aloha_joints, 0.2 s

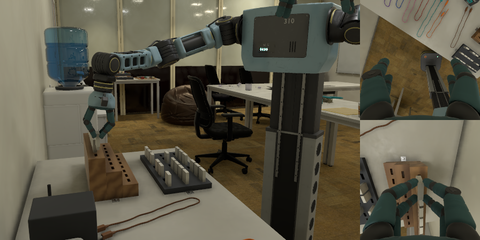R joints 64 36 -61 51 60 -80 42, 624 -368 220, 14 -8 -99, 84 -51 16, 6, tips 19 -10 131, 19 12 131, -19 11 130, -19 -11 131. L joints 138 37 -122 79 -54 98 -56, 503 233 562, 0 0 -100, 0 -100 0, 112, tips 19 66 131, 19 -66 131, -19 -66 131, -19 66 131. Torso joints 821. Base. Camera 1219 461 468, -76 -62 -20, -64 77 1
[2.412, 0.638, -2.129, 1.371, -0.944, 1.712, -0.982, 1.00, 0.019, 0.066, 0.131, 0.019, -0.066, 0.131, -0.019, -0.066, 0.131, -0.019, 0.066, 0.131, 1.116, 0.629, -1.057, 0.887, 1.039, -1.391, 0.734, 0.06, 0.019, -0.010, 0.131, 0.019, 0.012, 0.131, -0.019, 0.011, 0.130, -0.019, -0.011, 0.131, 0.821, 0.000, 0.000, 0.000]

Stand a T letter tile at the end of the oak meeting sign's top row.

[2.412, 0.638, -2.128, 1.371, -0.943, 1.712, -0.982, 1.00, 0.019, 0.066, 0.131, 0.019, -0.066, 0.131, -0.019, -0.066, 0.131, -0.019, 0.066, 0.131, 1.116, 0.594, -1.061, 0.802, 1.029, -1.348, 0.695, 0.00, 0.019, 0.004, 0.124, 0.019, -0.010, 0.120, -0.019, -0.010, 0.120, -0.019, 0.010, 0.120, 0.821, 0.000, 0.000, 0.000]
